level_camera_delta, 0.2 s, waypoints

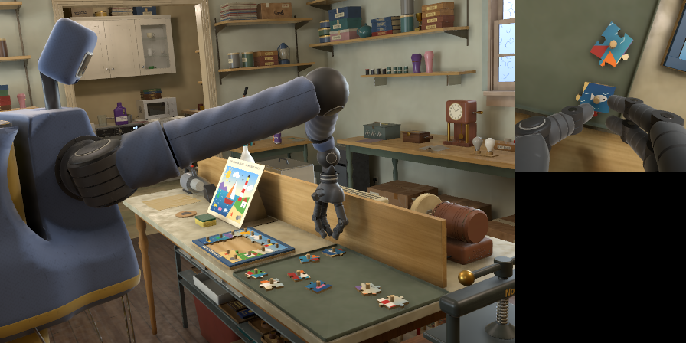R 208 575 1725, -2 100 1, -64 -2 77, 17, tips 0 -20 176, 15 19 178, -15 19 178. Base. Camera 656, -2 20 98, 100 8 0

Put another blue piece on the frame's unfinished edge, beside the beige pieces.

R508519500500500499501t500500500i500500500m500500500 B500500500
